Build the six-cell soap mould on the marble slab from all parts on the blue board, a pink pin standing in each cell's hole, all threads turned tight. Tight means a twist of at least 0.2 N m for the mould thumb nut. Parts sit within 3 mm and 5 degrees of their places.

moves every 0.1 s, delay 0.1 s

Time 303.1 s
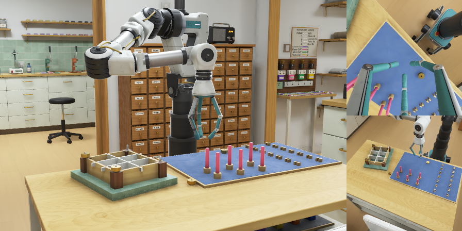C509 R528575599500600500570500572038t500475699i522512700m478513699e436508600

R522502514500447499500
R529505518500463499500
R538508524
R540514525
R535517521499499500500
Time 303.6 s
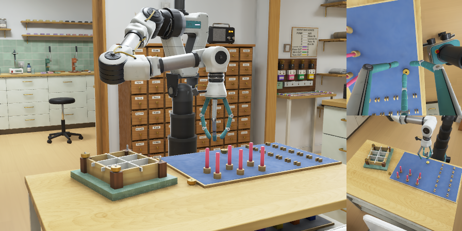C509 R541577607500600501519499598038t500475699i522512700m478513699e448512597

R521519513
R510517507
R502512503
hold
hold
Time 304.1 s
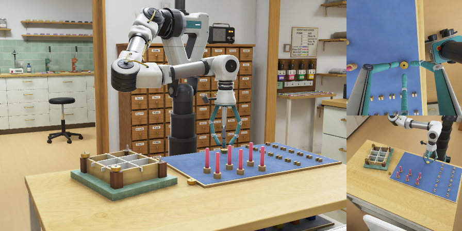C509 R548585611500600500519500598038t500475699i522512700m478513699e458519598

R500500501
hold
hold
hold
R501503501
R501508501
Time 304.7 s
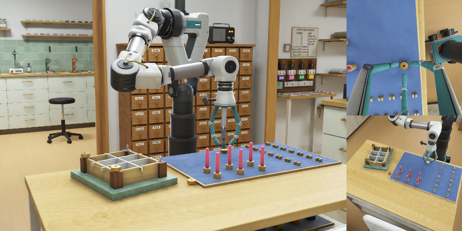C509 R548585611500600500519500598038t500475699i522512700m478513699e457519598

R501513501
R500513501
R500510501
hold
hold
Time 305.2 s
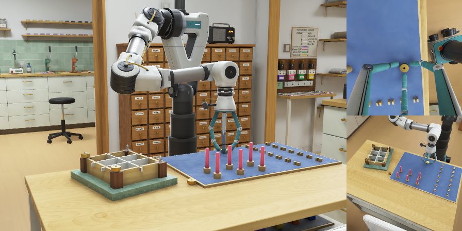C509 R548590611500600500519500598038t500475699i522512700m478513699e457521599

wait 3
Rt500506500i495498500m504497500
Rt500511500i490495500m509494500
Rt500504499i494497499m505497499
Rt500501500i499499500m501500500
Rt500504499i495497498m504497499
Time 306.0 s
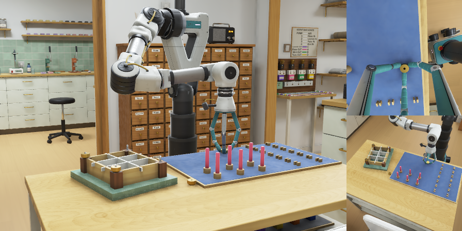C509 R548590611500600500519500598025t500482700i516510700m484509700e457521600

Rt500511497i488493496m511493496
Rt500515495i482490493m518490493
Ri482490493m518490493
R500496501
R500491501i482489493
